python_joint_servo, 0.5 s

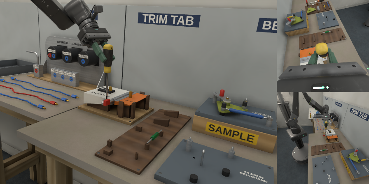R joints -60 32 94 -49 69 122, 465 298 229, 57 -41 -71, -60 -80 -2, 32. Torso joints 476. Base. Camera 570 -485 345, 2 96 -29, 100 0 8
arm.servo_j([-1.041, 0.553, 1.638, -0.849, 1.205, 2.124])
arm.gripper.move(0.032)
torso.move(0.476)
base.move(0.000, 0.000, 0.000)

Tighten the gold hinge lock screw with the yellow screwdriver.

arm.servo_j([-1.023, 0.661, 1.446, -0.703, 1.459, 2.279])
arm.gripper.move(0.000)
